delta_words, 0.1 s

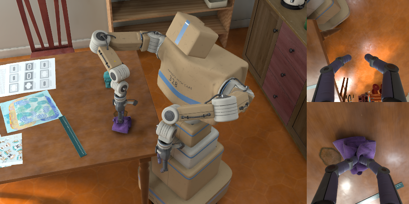R -154 1433 1263, 0 100 -5, -12 -5 -99, 0, tips 0 -7 145, 0 10 145. L 47 1329 900, -7 100 -3, 24 -1 -97, 30, tips 0 24 146, 0 -23 147. Base. Camera 2265, 1 72 70, 100 -1 0

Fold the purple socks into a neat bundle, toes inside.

R right 0 open 38t500478501i500519501 L right 0 open 1t500500500i500499500 B500500500
